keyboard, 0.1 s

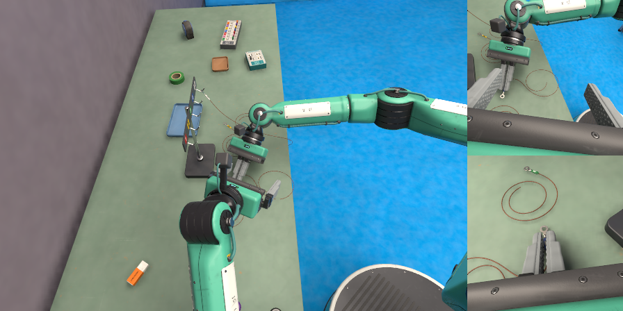R -46 797 502, -40 56 -73, -88 0 48, 5. L 0 592 380, 38 53 76, 89 -1 -45, 110. Camera 816, -6 80 60, 100 7 0

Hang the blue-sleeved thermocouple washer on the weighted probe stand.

R> d6 r18 w8 e4 x5
